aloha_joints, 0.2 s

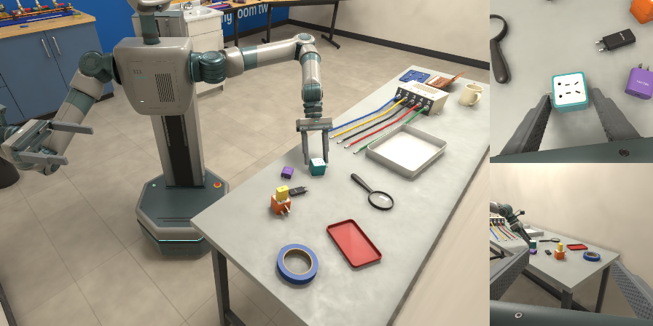R joints 42 26 -5 108 -74 78 -29, 591 -109 263, 11 99 -7, 99 -11 -5, 128. L joints 79 117 -90 124 76 -44 -159, 396 646 40, 59 7 -81, 12 -99 0, 64. Torso joints 570. Camera 1270 362 746, -77 1 -63, 1 100 0
[1.382, 2.035, -1.578, 2.162, 1.331, -0.768, -2.782, 0.50, 0.740, 0.457, -0.090, 1.892, -1.291, 1.354, -0.500, 1.00, 0.570]

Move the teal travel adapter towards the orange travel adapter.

[1.382, 2.035, -1.575, 2.161, 1.335, -0.770, -2.785, 0.19, 0.740, 0.457, -0.090, 1.892, -1.291, 1.354, -0.500, 1.00, 0.570]
